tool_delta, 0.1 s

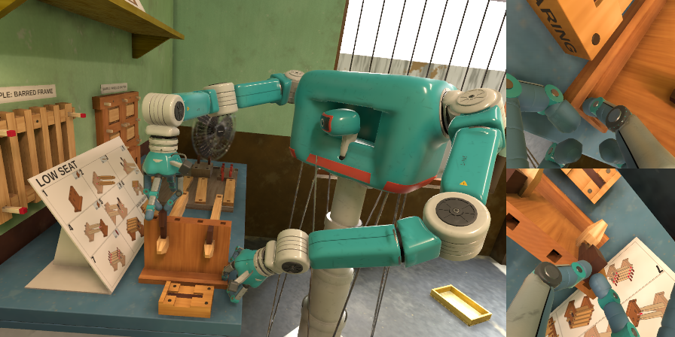R -175 302 604, 3 99 -10, -100 3 -1, 3, tips 0 -8 123, 96 0 109, 0 8 123, -96 0 109. L -17 474 595, -61 68 41, -79 -52 -32, 5, tips 0 0 123, 19 0 91, 0 -19 91, -19 0 91. Base. Camera 505, 3 31 95, 99 -10 0

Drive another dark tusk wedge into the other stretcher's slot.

R497500509500500500497t500505500i500500500m500495500r500500500 L501499501500500500499t500500500i499500501m500499500r501500501 B500500500
